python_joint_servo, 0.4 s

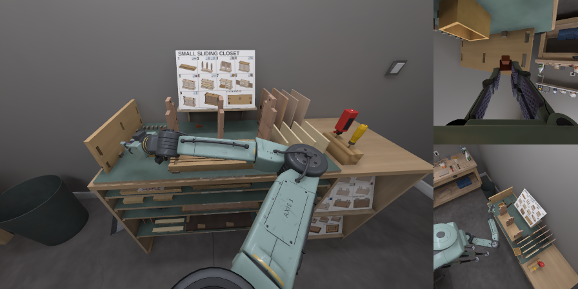R joints 47 97 -82 127 55 -33 43, 712 307 169, 51 79 -35, -85 51 -11, 21. Torso joints 616. Base. Camera 243 -5 510, 80 -4 -60, -6 -100 0
arm.servo_j([0.816, 1.698, -1.429, 2.217, 0.964, -0.568, 0.750])
arm.gripper.move(0.021)
torso.move(0.616)
base.move(0.000, 0.000, 0.000)

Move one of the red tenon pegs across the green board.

arm.servo_j([0.615, 1.801, -1.684, 1.971, 1.468, -0.281, 0.272])
arm.gripper.move(0.000)
